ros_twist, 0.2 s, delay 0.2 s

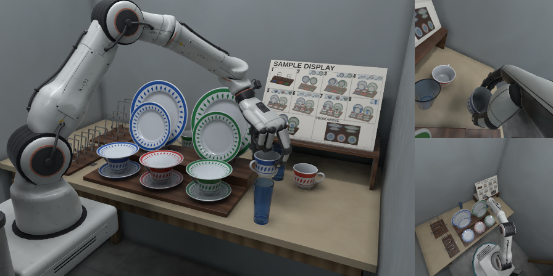R 575 -397 906, 0 -1 -100, -33 -94 1, 72, tips 21 19 177, 34 112 178, 9 113 178, -14 60 80, -31 59 73. Base. Camera -470 -672 1367, 85 40 -35, 43 -90 1

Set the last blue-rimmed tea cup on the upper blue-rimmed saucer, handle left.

twist: {linear: {x: -0.013, y: 0.224, z: 0.090}, angular: {x: -0.01, y: -0.03, z: -0.45}}
gripper: {position: 0.057}
thumb: {thumb_x: 0.000, thumb_y: 0.000, thumb_z: 0.000}
index: {index_x: 0.000, index_y: 0.000, index_z: 0.000}
middle: {middle_x: 0.000, middle_y: 0.000, middle_z: 0.000}
ring: {ring_x: 0.000, ring_y: 0.000, ring_z: 0.000}
little: {little_x: 0.000, little_y: 0.000, little_z: 0.000}
cmd_vel: {linear: {x: 0.000, y: 0.000}, angular: {z: 0.00}}
